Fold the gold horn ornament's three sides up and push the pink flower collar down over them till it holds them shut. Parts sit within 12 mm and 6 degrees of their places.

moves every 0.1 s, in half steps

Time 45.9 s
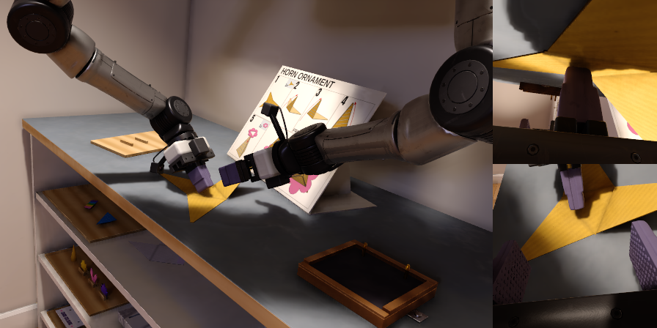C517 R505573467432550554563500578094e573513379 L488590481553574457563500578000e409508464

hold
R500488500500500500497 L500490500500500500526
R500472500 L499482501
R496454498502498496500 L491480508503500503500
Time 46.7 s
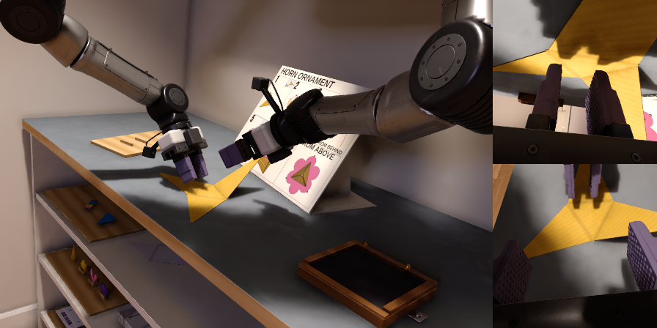C517 R503562466436558550552485584090e563507372 L481587488544583465562501579026e404504466

R479520484515468454497 L460514539516498518500
R478528482513462452500 L472516526511498512500
R479528484513460452497 L485516514505498506500
R484526485512458454500e488508516 L497510506
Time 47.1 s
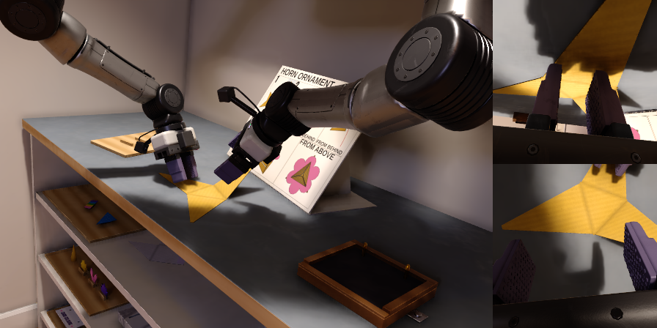C517 R499568462447574541518463591084e556507372 L476590493538588471561500580026e403503467

R481526482509456456497 L500504500
R481526482507454458500
R479526484504452461497
R481526482503450462500
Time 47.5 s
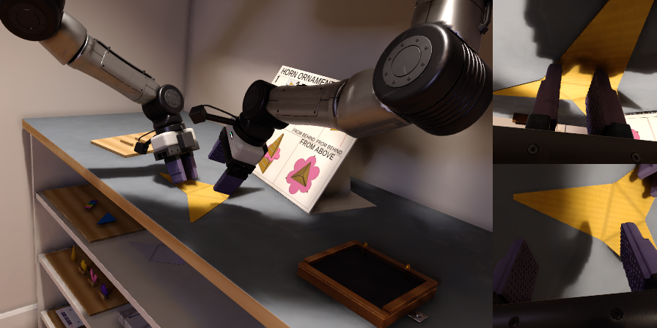C517 R494573458460587528473459587078e555510377 L476590493538588471561500580026e404503467

R482524484503450465497 L500500500
R481524482500448467500
R481524482497448467497
R482524484496446469500e498524551
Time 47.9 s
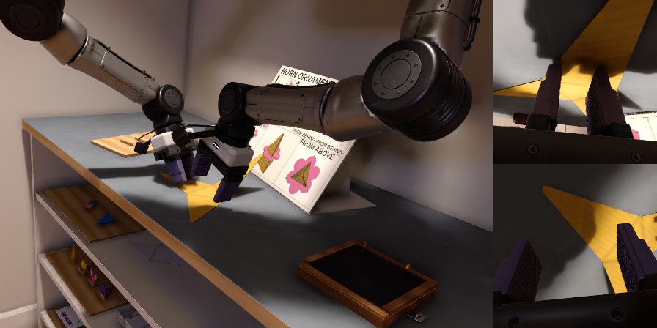C517 R490579455474595516433471568072e554514385 L476590493538588471561500579026e403503467

R481524482493446471497e498524554
R482524484490444474500
R481522482488444475497
R482524484487446480500
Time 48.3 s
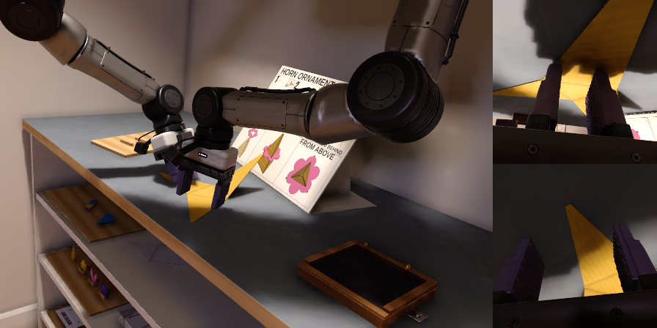C517 R486584451490600501407490535066e552518397 L476590493538588471561500579026e403503467

R484528485487452482497
R488532490489464488500e493512555
R493536493493478493497e505514553
R500534497496490496500e506508536
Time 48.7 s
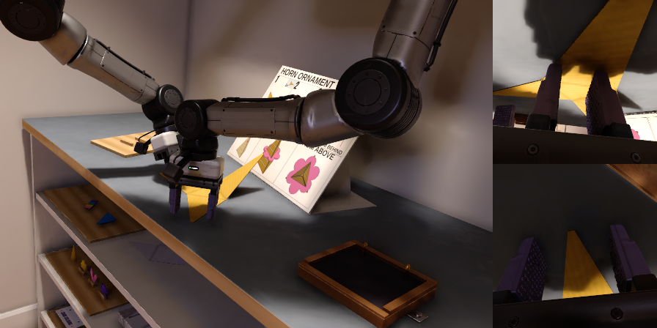C517 R484591449499600494401500513060e550521408 L476590493538588471561500579026e403503467

R500526497497496500497
R499512499
R500504500500502500497
R500502500500502500500
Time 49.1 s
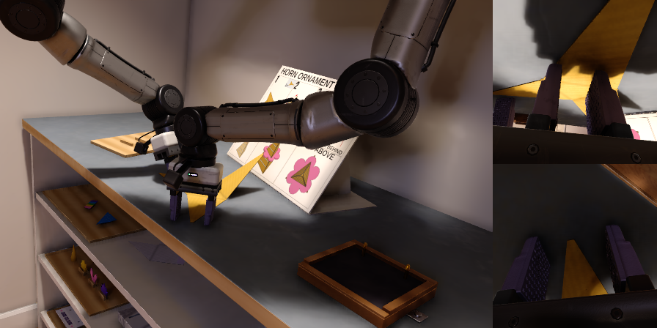C517 R484593449499600493401500512054e550521410 L476590493538588471561500579026e403503467

R501502501500500500497
hold
R503502500500500500497
hold
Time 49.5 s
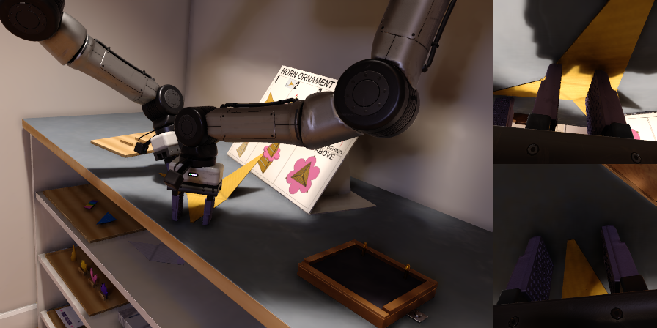C517 R484593449499600493401500512048e550521410 L476590493538588471561500579026e403503467

R500500500500500500497
hold
R500500500500502500497
hold
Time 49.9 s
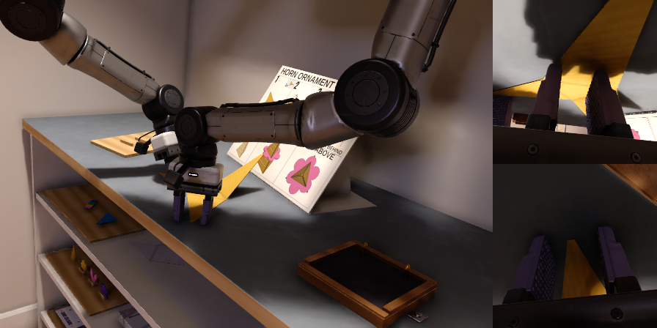C517 R484593449499600493401500513042e550521410 L476590493538588471561500579026e403503467

R500500500500500500497
hold
R500500500500500500497
hold
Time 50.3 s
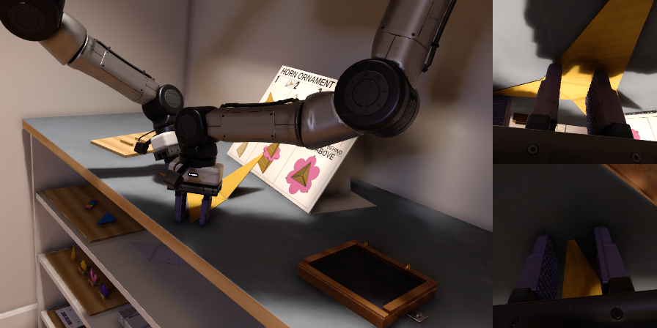C517 R484593449499600493401500512036e550521410 L476590493538588471561500579026e403503467

R500500500500500500497
hold
R500500500500500500497
hold
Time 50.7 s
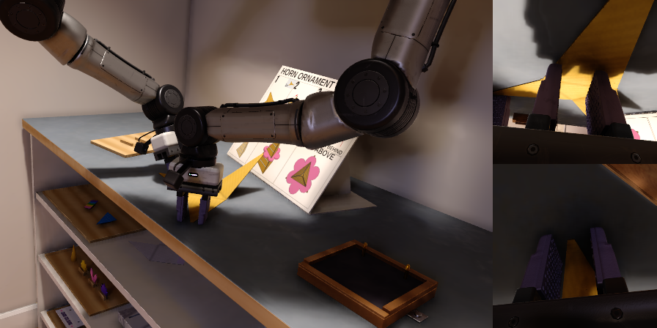C517 R484593449499600493401500512030e550521410 L476590493538588471561500579026e403503467

R500500500500500500497
hold
R500500500500500500497
Re517508525
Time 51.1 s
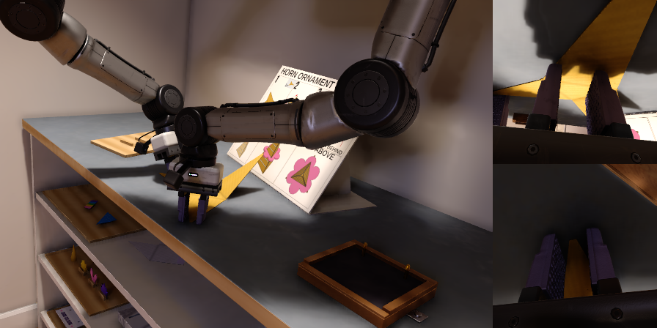C517 R484593448499600493401500513024e550521410 L476590493538588471561500579026e403503467

Re533514551
Re538514562
Re534510567
Re530506571
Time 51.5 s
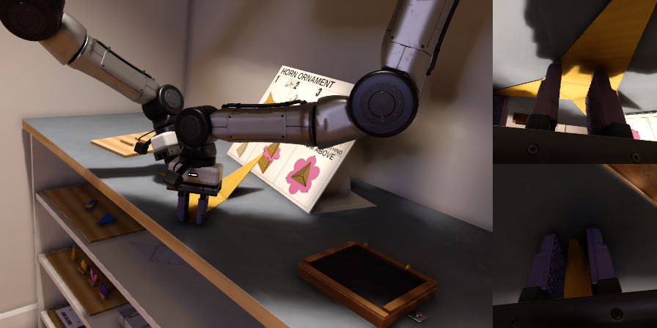C517 R484593448499600494401500512024e557524422 L476590493538588471561500579026e403503467

Re525504569
Re520500572
Re515496573
Re510490573
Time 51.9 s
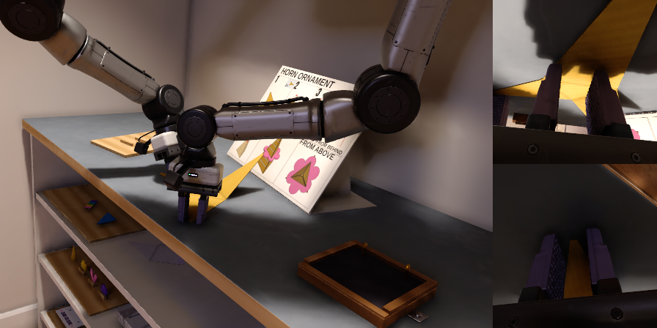C517 R484593448499600494401500512024e562524437 L476590493538588471561500579026e403503467

R501496501e506490563
R501486501497500500500e507494537
R500472503494500500500
R500460506490500501500
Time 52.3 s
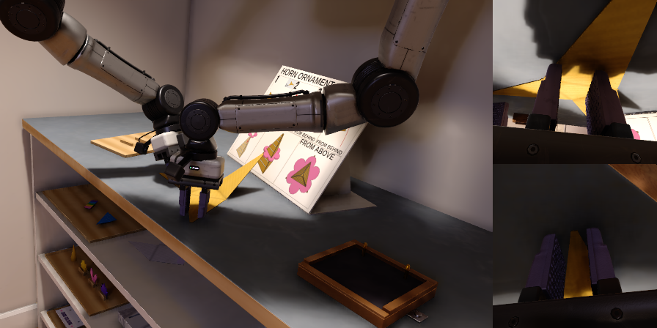C517 R484589449499600491401500512024e563522446 L476590492538588471561500579026e403503467

R501454513489500502500
R502452520489500502500
R503454524487500501500
R503456527484500501500
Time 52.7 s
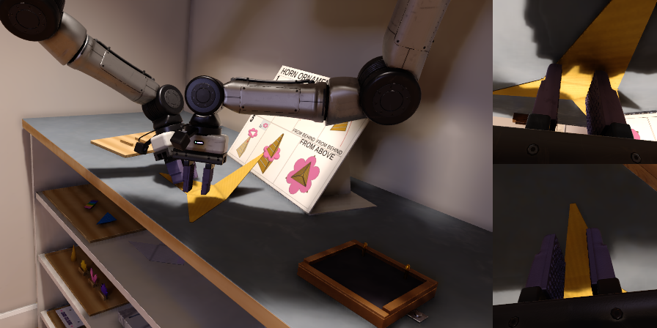C517 R485579453498598482401500512024e566522450 L476590493538588471561500580026e403503467

R504460531483500502500e506492530
R506466536483500502500e505488538
R505470541483500502500e505486544
R504474543480500502500e503486538
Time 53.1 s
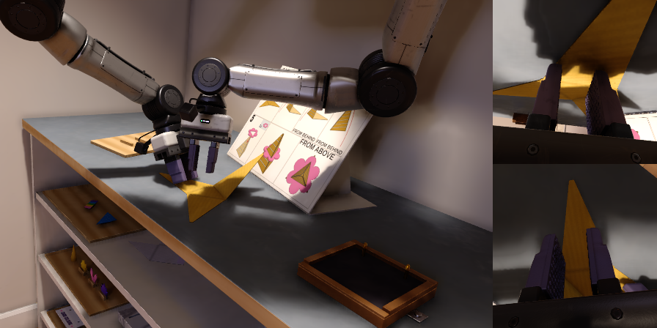C517 R486572461496595469401500512024e567519457 L476590493538588471561500580026e403503467

R505478544479500503500
R507482546479500503500
R507488546480500502500
R505492544483500502500
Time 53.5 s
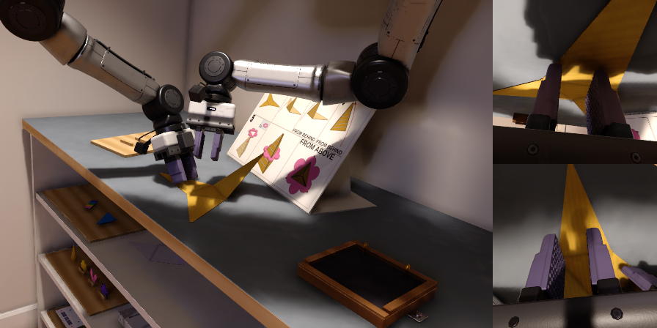C517 R487568471494589455401500512024e566517463 L476590493538588471561500579026e403503467

R504496534486500502500
R502498517
R500500503497500500518
hold
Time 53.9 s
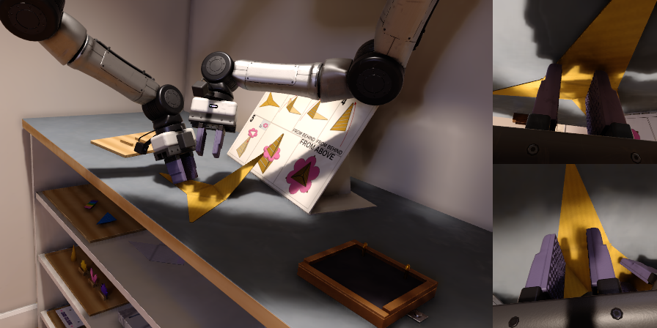C517 R487568474494586450401500512025e565516466 L476590492538588471561500579026e403503467

hold
hold
hold
hold
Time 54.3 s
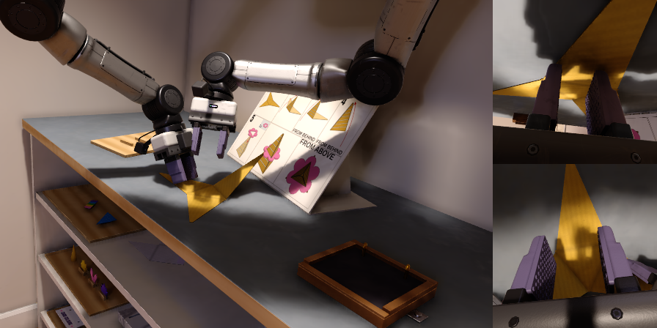C517 R487568474494586450401500512042e565516466 L476590493538588471561500579026e403503467

R501502501503504500540
R504504499506512497540
R509504498510524496540
R513506496517540498535
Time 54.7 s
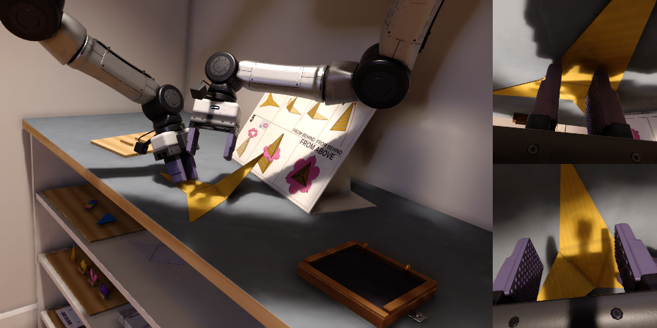C517 R488568474489589457403500526073e568517464 L476590493538588471561500579026e403503467

R516508496523554498500 L500498500500500500497
R519510494521562499500 L501492499500500500496
R517510495520566504500 L506486495499500499500
R517510495518566508500e548516426 L518484487493500493500
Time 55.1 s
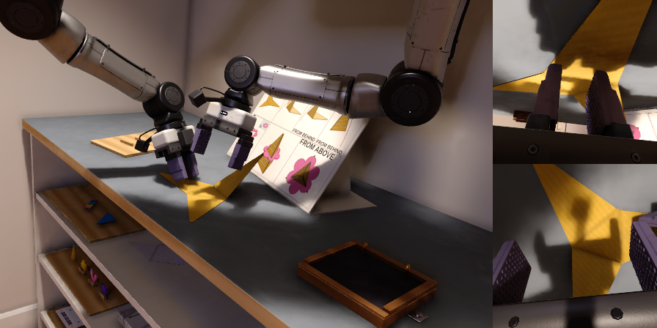C517 R492570473475594477421494561094e578521451 L476589492538588471561500579026e403502467

R517508495515566513500e544514418 L532484476486500485500
R517506495513566518500e539510410 L545488467483500478497
R517506495510566520500 L547494462483500478500
R517506495507564526500 L538504468487500482497
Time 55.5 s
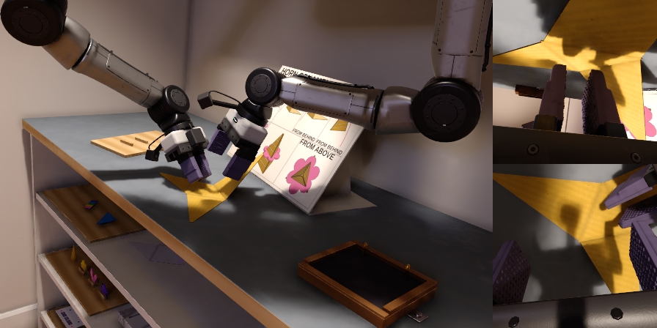C517 R496572473456590506467478592094e586524432 L486586485551577461561500579016e405505466

R519506494504562531500 L525512480492500488500
R520506495501562534500 L513518491496500493497
R519504497501560537500e507488404 L503518497499500499500
R517504495500556541500 L500510500500500500497
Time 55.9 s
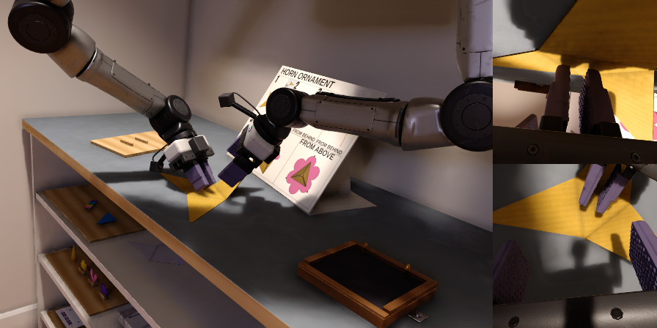C517 R500572472444578527511475596094e590522410 L488589483554573459561500579013e409508464

R519504494497552544500
R519502494494550549500 L500500500500500500497
R517502495492544548500e497482446
R516502496494534541500e501488466 L499500501500500500497
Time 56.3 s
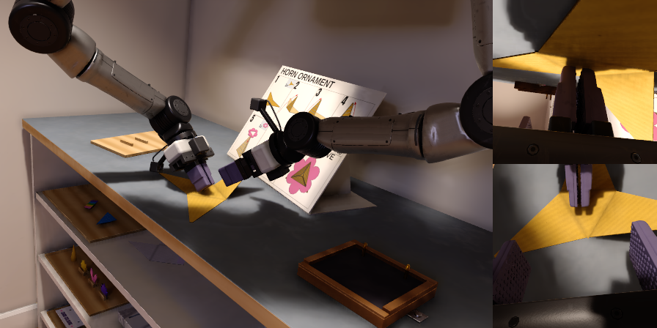C517 R504573470432556548554494584094e590518395 L488590483554573459561500579000e409508464

R510502499496522528500
R506500500499512514500
hold
R499500499500500500500
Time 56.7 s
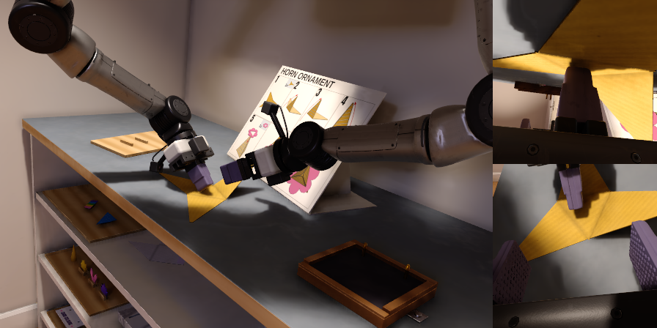C517 R505573470431550553561500579094e591517393 L488590483554573459561500579000e409508464

hold
R500496500500500500497 L500496500500500500526
R500484500 L500488500
R499468499500498500500 L497482503501500501500
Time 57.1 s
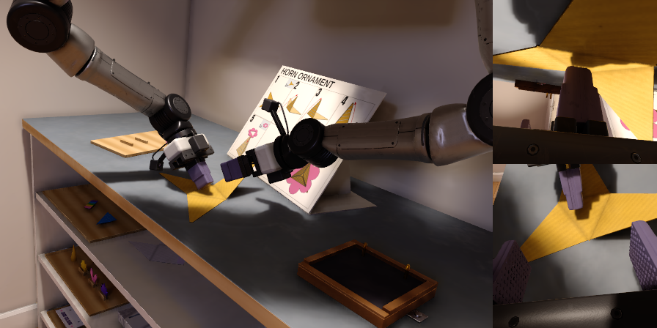C517 R505571470431550552561500580094e591517392 L488588483554573459561500579003e408507464

R497450500502496496496 L491480511504500504500
R496448498503494489500 L481486520507500510500
R490466493508488479497 L467500533512500516500
R485490489513478467500 L461510541515500519500
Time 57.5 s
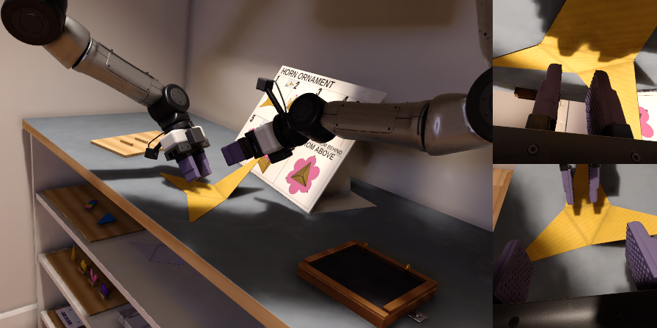C517 R504562469433556550554490584087e588515387 L483586488547581464561500579026e405504466

R482512487516470458497e481506506 L460514542516500520500
R481522485516466455500e484510518 L466514537513500518500
R481526482515464454497e486512523 L478516523508500512500
R481526482512460454500 L490516509505500506500
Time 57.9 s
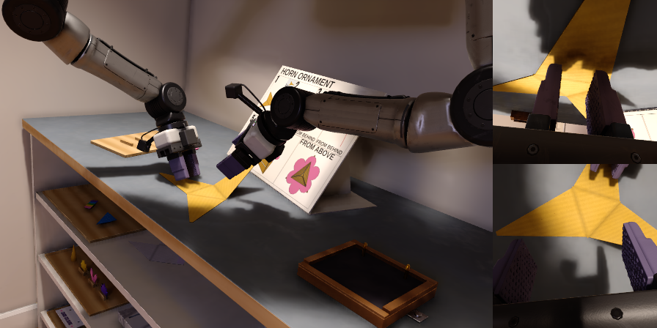C517 R500567466443571541523466591081e584517390 L477590495538588471561500579026e404503469

R481526482510458455497
R481526482510456458500 L499502501
R481526482507454461497
R482526484504452461500
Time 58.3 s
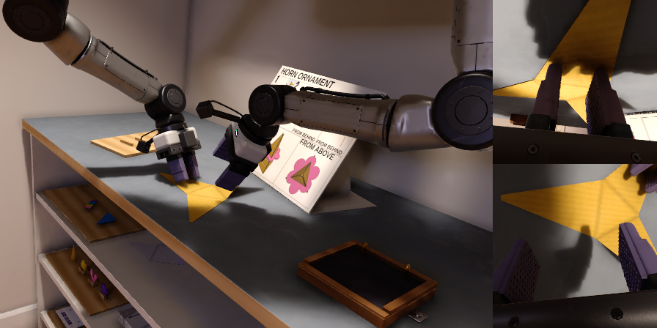C517 R496573462456585530480459589075e581520398 L476590495537588472561500579026e405503469

R479524484503450462497e486516559
R480524481501450466500e486516562
R482526484500450467497
R484526482497448467500
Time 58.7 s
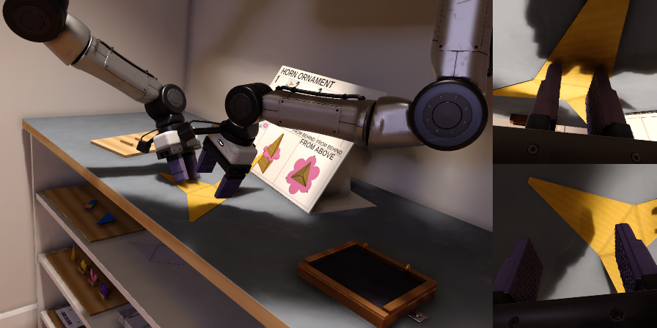C517 R492578458471594517439468572069e578524410 L477590495537588472561500579026e405503469

R481524482494446470497
R481522482494446473500
R481522482491444476497e466502561
R482524481488444475500e463500561
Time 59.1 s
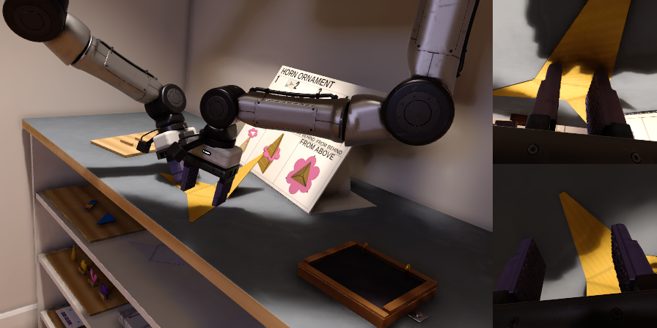C517 R488583454487599504410487541063e571525422 L476590495537588472561500579026e405503469

R484524485487448480497e461498552
R485528487488456484500e461498541
R491534490491470490497
R496536493493482493500
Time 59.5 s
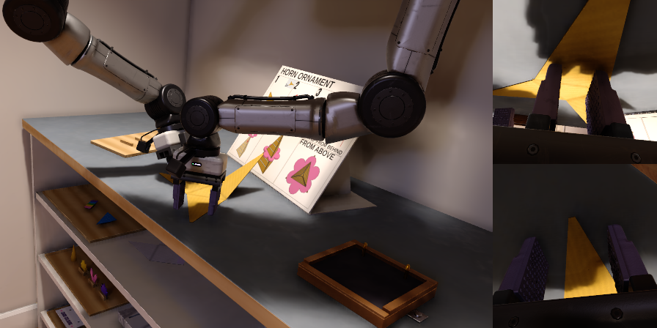C517 R485589452498600495401499516057e563524431 L476590495537588472561500579026e405503469

R499530496497492497497
R497520500
R500510500499502501497
hold
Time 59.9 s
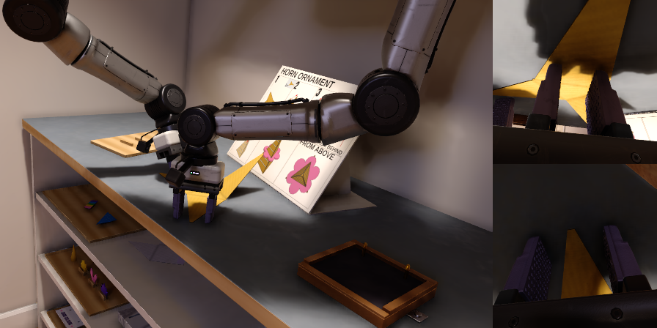C517 R485593451499600493401500513051e561524432 L476590495537588472561500579026e405503469

R503502500500500500500
hold
R501502499500500500497
hold
R500500500500500500497
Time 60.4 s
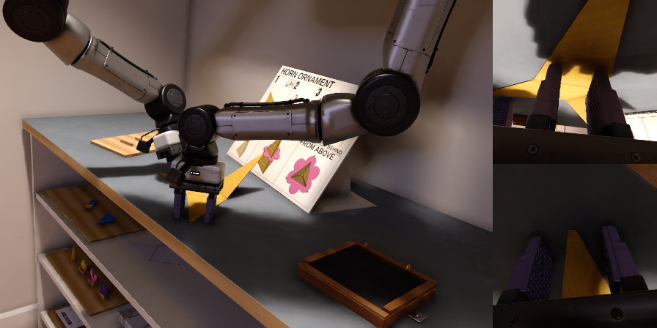C517 R485593451499600493401500513048e561524432 L476590495537588472561500579026e405503469

hold
R500500500500500500497
hold
R500500500500502500497
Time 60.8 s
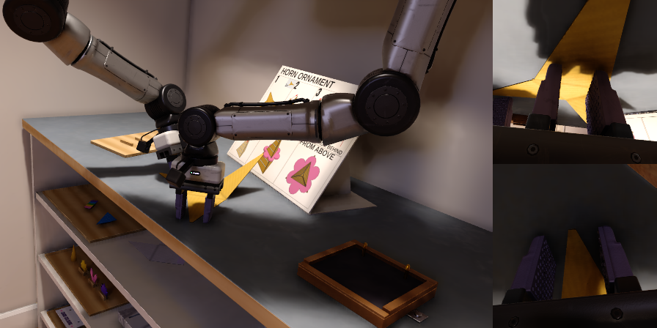C517 R485593451499600493401500512042e561524432 L477590495537588472561500579026e405503469

hold
R500500500500500500497
hold
R500500500500500500497
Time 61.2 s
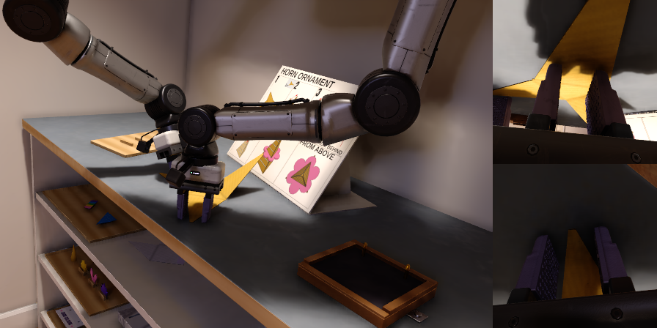C517 R485593451499600493401500513036e561524432 L476590495537588472561500579026e405503469

hold
R500500500500500500497
hold
R500500500500500500497
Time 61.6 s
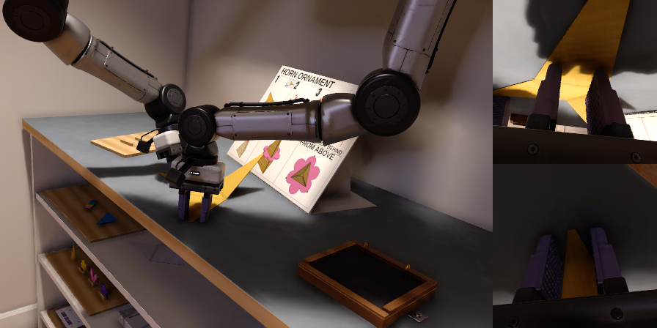C517 R485593451499600493401500513030e561524432 L476590495537588472561500579026e405503469

hold
R500500500500500500497
hold
hold
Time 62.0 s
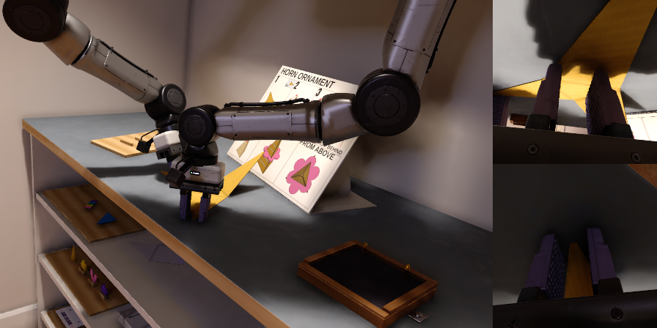C517 R485593451499600493401500513025e561524432 L476590495537588472561500579026e405503469

hold
R500496500
R501486501497500500500
R501474504494500500500
R501462507493500501500
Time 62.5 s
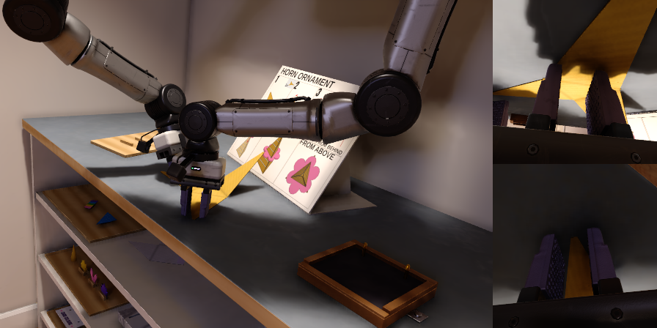C517 R485591451499600492401500513025e561524432 L476590495537588472561500579026e405503469

R501452513490500501500
R502452517487500501500
R502454523486500502500e503498524
R503458527486500502500
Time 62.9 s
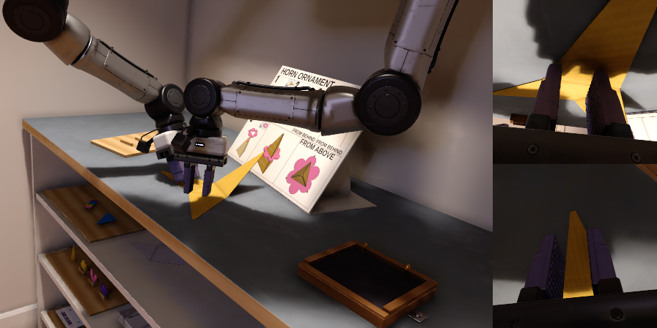C517 R485580455497598483401500513025e563524435 L476590495537588472561500579026e405503469

R506460533484500501500
R506464536483500502500
R504468540481500503500
R504474543480500502500
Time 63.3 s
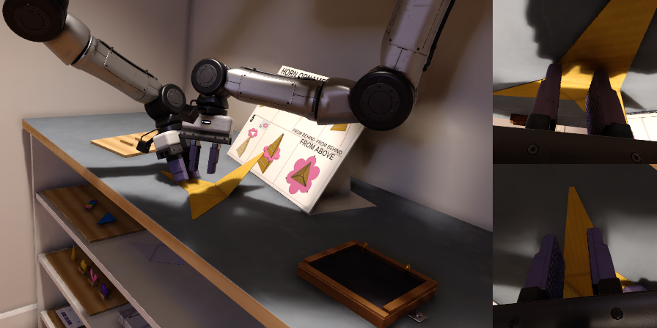C517 R486573461496596472401500513025e562523441 L476590495537588472561500579026e405503469

R505478544480500502500
R507484546480500502500 L500500500
R507488546480500502500
R505492544481500503500
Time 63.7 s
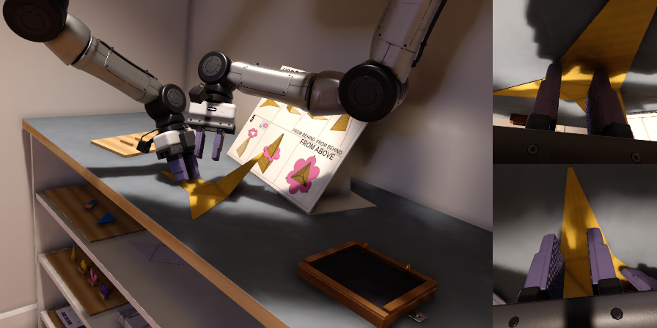C517 R487568472494590457401500513025e559521448 L477590495537588472561500579026e405503469

R504496534486500502500
R503498519493500501500
R501500504497500500517
hold
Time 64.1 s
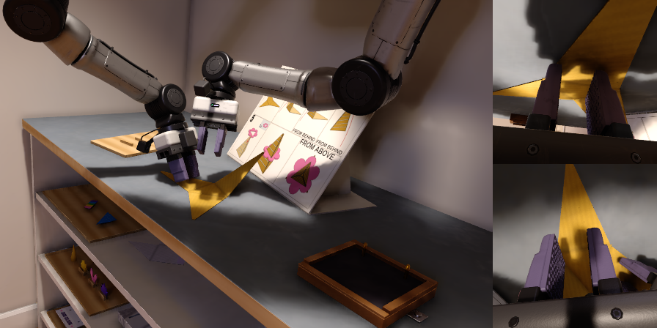C517 R488568477493586450401500513025e557520452 L477590495537588472561500579026e405503469

hold
hold
hold
hold
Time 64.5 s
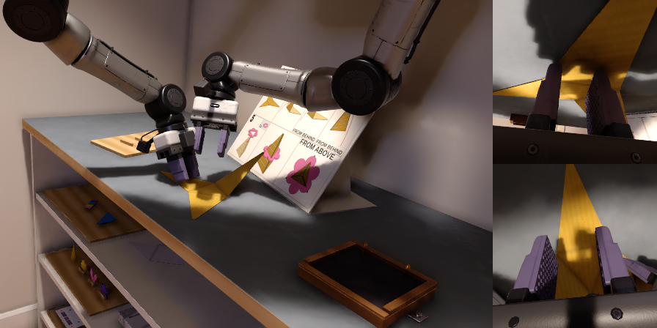C517 R488568477493586450401500513042e557520452 L477590495537588472561500579026e405503469

hold
hold
R501500499503504500540
R504502499506512497540
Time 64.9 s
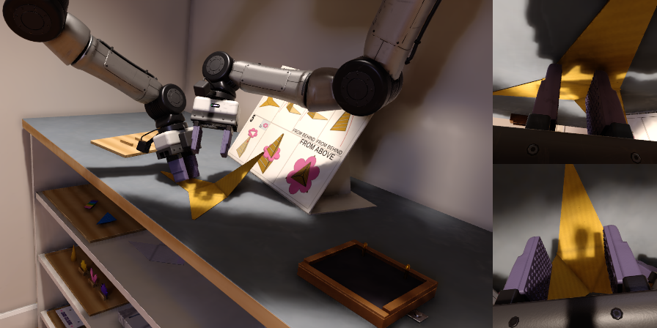C517 R488568477493587452401500515055e558520452 L476590495537588472561500579026e405503469

R507506499510524496540
R510508496517540498535
R514508495523554498500 L500498500500500500497
R519510494521562499500e541516430 L501492499
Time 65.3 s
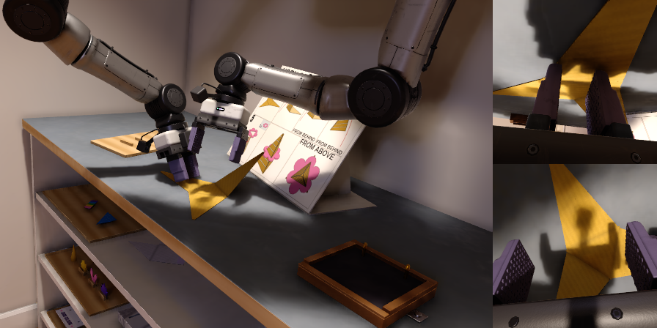C517 R491569476481593468411498546091e563523442 L477590495537588471561500579026e405503469

R517510495520566504500 L506486495497500497496
R519508497518566508500 L518484487492500491500
R517506495515566513500 L532484473488500484500
R519508494513566518500 L545488464483500478497
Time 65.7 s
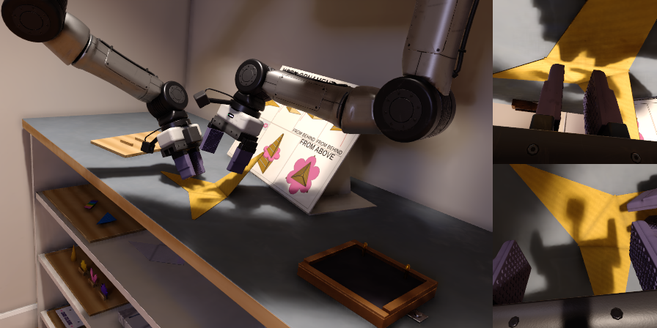C517 R494571476466593490440487579094e570525424 L480587492543584467561500579022e404503468

R517508495510566520500 L547494465483500478500
R517506495507564526500 L538504470487500482497
R517504495506562530500e507484410 L526512478492500488500
R519504494503560533500e505480417 L512518489495500494497
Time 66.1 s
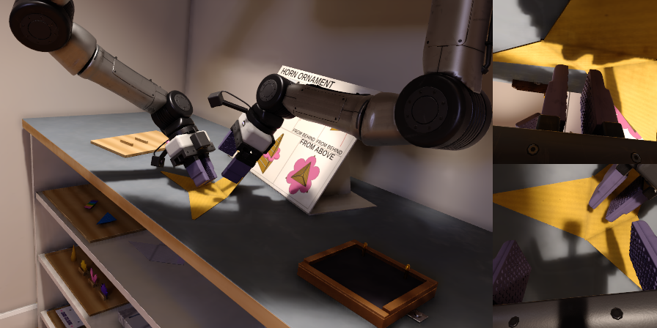C517 R499572474449584518492475596094e572523404 L489588485554574459561500579013e409507466

R519504497500560538500 L504516499
R519504497498556542500 L499508501500500500497
R517504495497552544500
R519504494495550548500 L500500500501500501497
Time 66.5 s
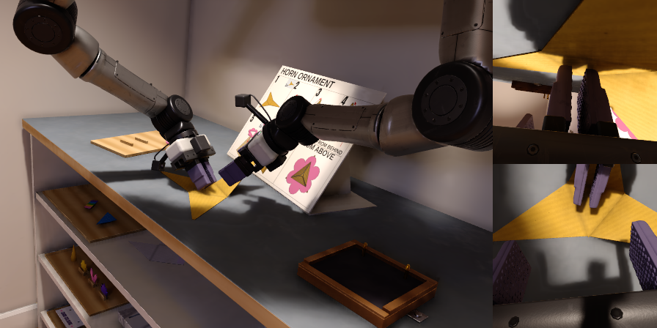C517 R503573473436566540539483591094e572518389 L489590486554573459561500579006e410508466

R519502494494544546500
R519500497494534541500 L500500500500500500497
R511500498495522529500 L500500500
R506500500498510515500
